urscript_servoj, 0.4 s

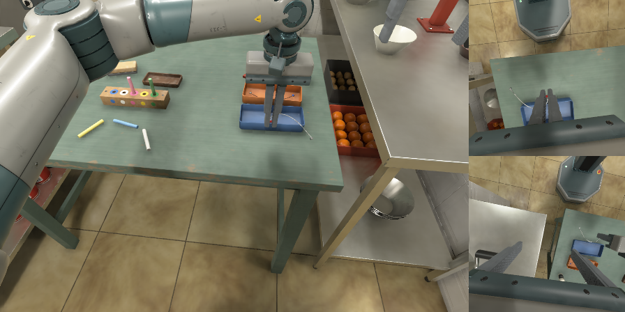R joints 123 42 -109 82 -67 98 -142, 645 -326 287, 0 0 -100, 0 100 0, 128. L joints 92 8 -88 85 -88 93 -103, 609 -58 90, 0 0 -100, 1 100 0, 6. Torso joints 648. Camera 133 2 519, 64 4 -77, 6 -100 0
servoj([2.1554, 0.7339, -1.9015, 1.4348, -1.1621, 1.7030, -2.4845]) # right
rq_move(0) # right
servoj([1.6133, 0.1336, -1.5290, 1.4827, -1.5367, 1.6198, -1.8019]) # left
rq_move(243) # left
set_torso([0.648])

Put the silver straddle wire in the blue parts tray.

servoj([1.6486, 0.1250, -1.5160, 1.2589, -1.5217, 1.6524, -1.8941]) # left
rq_move(242) # left
